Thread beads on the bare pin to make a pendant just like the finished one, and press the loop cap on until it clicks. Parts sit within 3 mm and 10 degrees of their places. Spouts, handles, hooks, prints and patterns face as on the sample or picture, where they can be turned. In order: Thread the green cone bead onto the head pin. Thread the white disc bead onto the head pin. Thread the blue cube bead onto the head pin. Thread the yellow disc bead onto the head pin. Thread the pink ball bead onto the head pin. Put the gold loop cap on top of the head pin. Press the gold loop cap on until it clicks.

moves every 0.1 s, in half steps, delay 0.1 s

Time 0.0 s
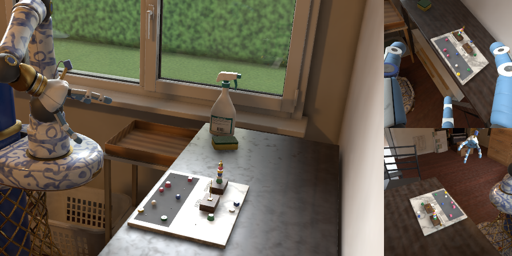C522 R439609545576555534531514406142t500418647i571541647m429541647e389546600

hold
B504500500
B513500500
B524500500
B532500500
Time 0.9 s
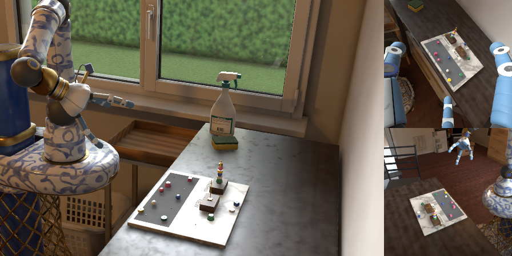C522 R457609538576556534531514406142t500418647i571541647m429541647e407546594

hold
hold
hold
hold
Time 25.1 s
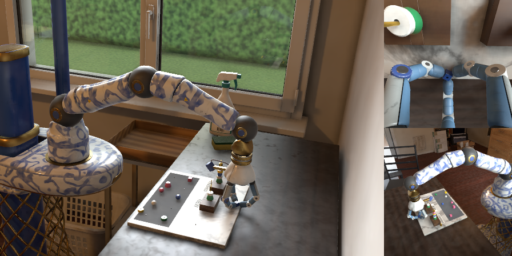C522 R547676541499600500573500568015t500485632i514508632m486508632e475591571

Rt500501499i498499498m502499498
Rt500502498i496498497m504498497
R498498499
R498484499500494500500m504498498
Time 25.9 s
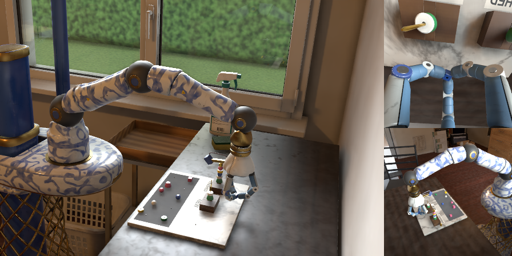C522 R545668541500600500564500577012t500486631i512507632m488507632e472588571

R447436495499464502500
R439442493499464502500
R437450495502466501500
R446462496502474501500
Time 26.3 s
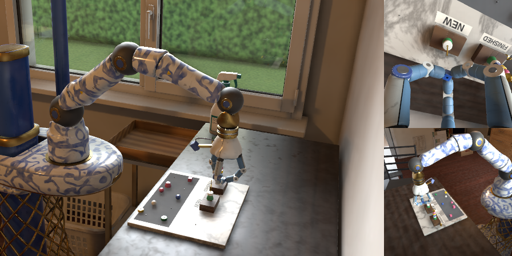C522 R533655540500600500541500591012t500486631i512507632m488507632e462575571

R461476497500482503500
R480488498499490502500
hold
R500500500502500501500
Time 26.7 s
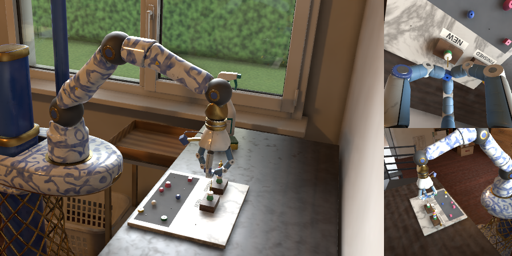C522 R526650539500600500530500595012t500486631i512507632m488507632e455568572

hold
hold
hold
R500502500
R500508500
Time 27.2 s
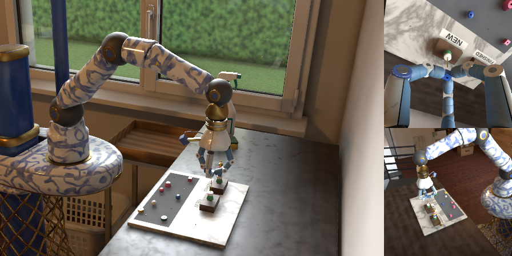C522 R526650539499600501531500595012t500486631i512507632m488507632e455568571

R500510500500502500500
R498510499
R498510499
R500510500
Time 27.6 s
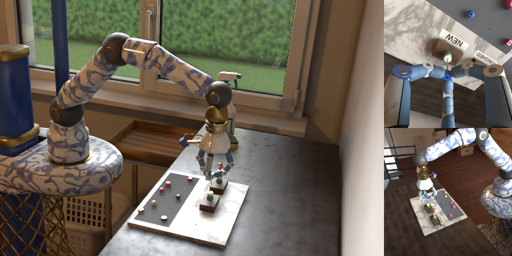C522 R526652539499600501531500595012t500486631i512507632m488507632e455568571

R500508500
R500508500
R500510500
R500510500
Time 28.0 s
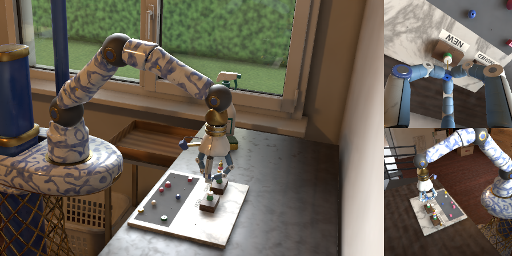C522 R526655539499600501531500595012t500486631i512507632m488507632e456569571

hold
hold
hold
R500514500
R500530500498500499500e508504506
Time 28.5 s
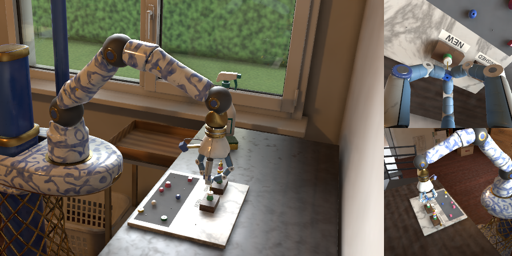C522 R526656539499600501531500595012t500486631i512507632m488507632e456569571

R500538500i496499498
R500534503500500500500t500501500i497499499
R500526500i499500500m501500500
R500516500t500499500i501500500m499500500
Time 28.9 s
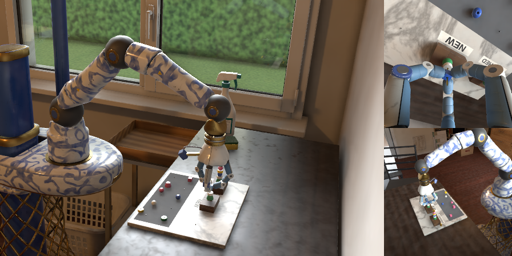C522 R526663539499600500531500595012t500486632i512507632m488507632e458571571

Rt500499500i501501500m499501500
Rt500498500i502501500m498501500
Rt500497500i502501500m498501500
Rt500495500i505503500m495503500
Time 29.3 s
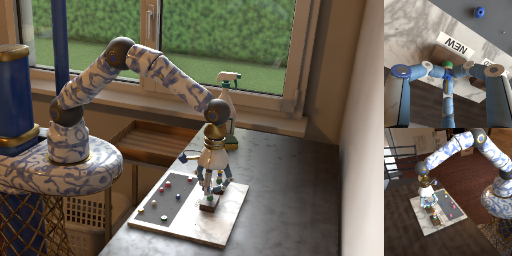C522 R526664539499600500531500595015t500485632i514508632m487508632e458571571

Rt500495500
hold
R500498500
R498480499m499501500
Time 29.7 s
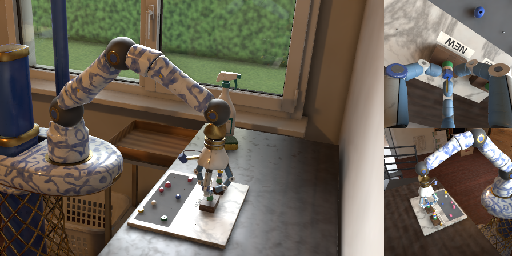C522 R526664539499600500531500595025t500479632i518510632m482510632e458571571

R496458499t500499501
R476440495500502500500
R452436488500506500500
R422452482500516500500
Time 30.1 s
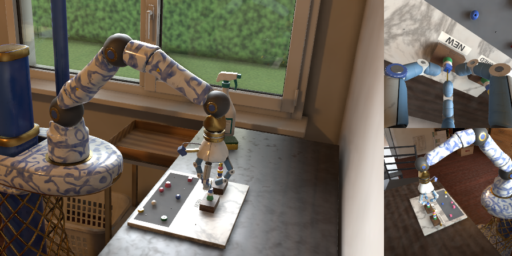C522 R525657539499600500532500595027t500478633i519510632m481511632e455568572

R403478478500526500500
R395502475502532501500
R394520474502532501500
R398532474500532503500
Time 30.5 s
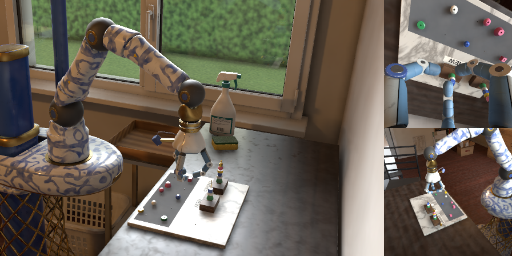C522 R506651534500600500547500588027t500478633i519510632m481511632e442558575

R401542477499532502500
R409552480500530500500
R416560480502528501500
R442558485500518503500
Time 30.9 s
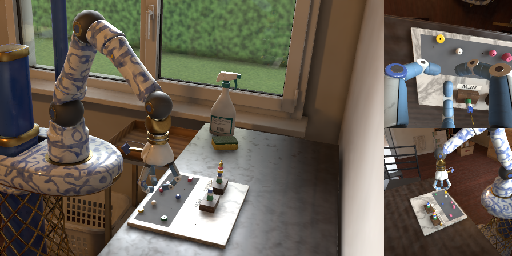C522 R485660530500600500566500575027t500478633i519510632m481511632e433554576

R469550492
R487530498
hold
hold
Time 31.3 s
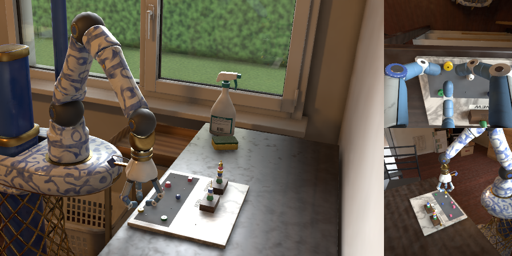C522 R476670528499600500572500569027t500478633i519510632m481511632e433555573

hold
hold
R502508501
R502516501
R503518500
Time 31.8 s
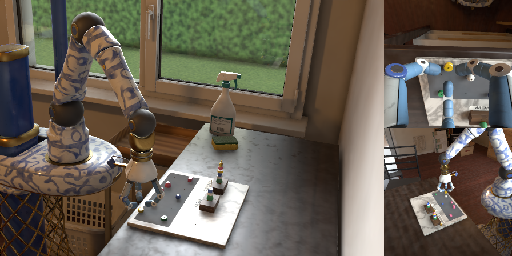C522 R476671528499600500572501569027t500478633i519510632m481511632e434556573

R500516500
R500514500
R500514500
R500512500
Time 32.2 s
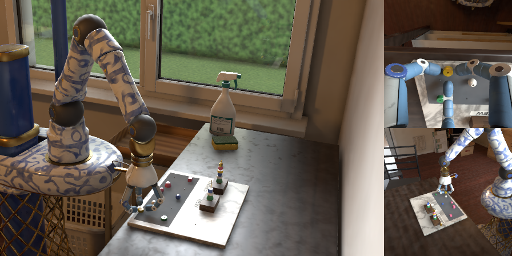C522 R476674528499600500572501569027t500478633i519510632m481511632e435557571

R500508500
R500504500
hold
Rt500503500i498499500m502499500
Rt500505500i496498500m504498500
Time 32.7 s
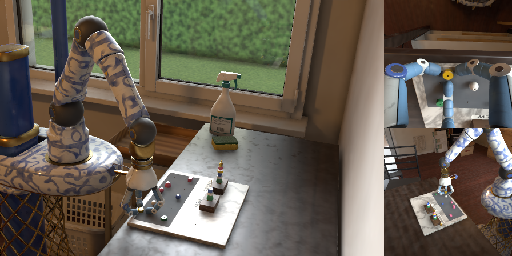C522 R476676528499600500572501569027t500478633i519510632m481511632e436557571

hold
Rt500504500i496498500m504498500
Rt500504500i496498500m504498500
Rm504498500
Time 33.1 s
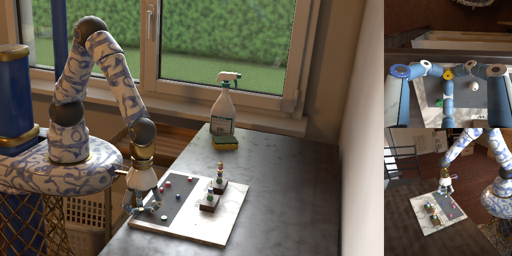C522 R476676528499600500572501569018t500484632i515508632m485509632e436557571

Rt500499500i499500500m500499500
Rt500501498i497498497m503498497
Ri496498497
Rt500503498i496497497m504498497
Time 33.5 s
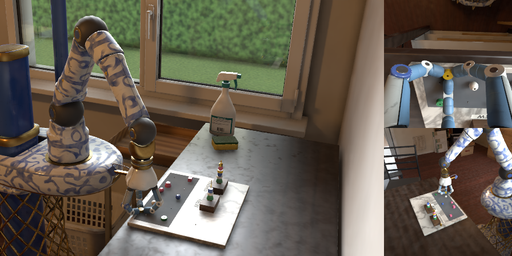C522 R476676528499600500572501569015t500484632i513508632m487508632e436557571

Ri496498499m503498499
Ri497498499
hold
R500496500
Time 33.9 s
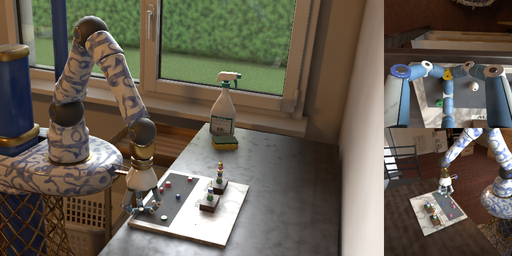C522 R476676528499600500572501569014t500485632i512507632m487507632e436558571

R502482501
R508464503
R530448506
R555442512
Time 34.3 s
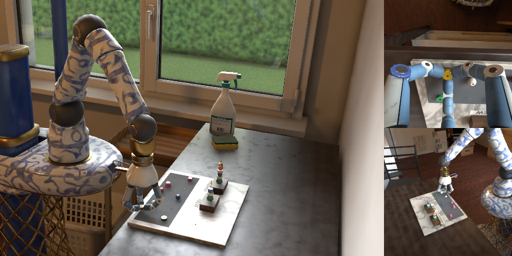C522 R477673528499600500572501569014t500485632i512507632m487507632e435556572

R573446518
R582452519
R588458521501500498500
R591464520
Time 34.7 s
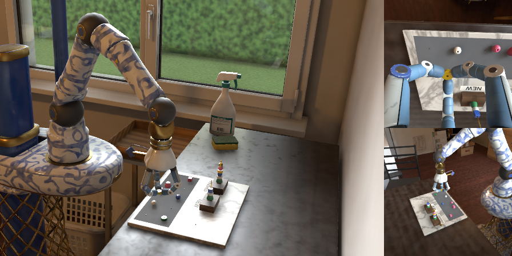C522 R494660532499600500572501569014t500484632i512507632m487507632e440557575

R591470520
R593472522
R593474522
R587476520
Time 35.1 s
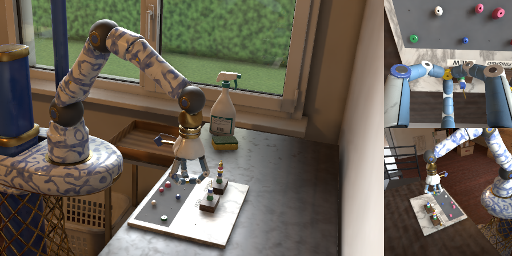C522 R511654536499600501572500569014t500484632i512507632m487507632e447561575

R567482516i497497498
R546488511
R523494506
hold
